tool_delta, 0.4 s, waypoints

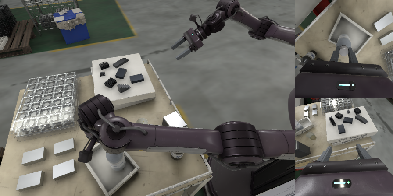R 139 458 701, -76 64 -11, -15 0 99, 80. L -123 518 229, 0 100 0, -93 0 38, 27. Camera 683, -1 75 66, 100 1 0

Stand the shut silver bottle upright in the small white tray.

R500499499499501499500 L500500512500500500473
